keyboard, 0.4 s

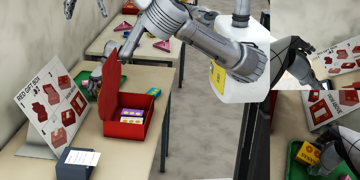R -180 867 1627, -1 100 0, -70 -1 -71, 49, tips 13 17 134, 25 82 135, 6 83 135, -11 83 132. L -169 352 1248, 0 100 0, 100 0 6, 104, tips 9 10 133, 25 -112 135, 6 -113 135, -11 -113 131. Base. Camera 895, 0 46 89, 100 0 0

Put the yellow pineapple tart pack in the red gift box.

R> r5 x15 ring 0 -1 -1
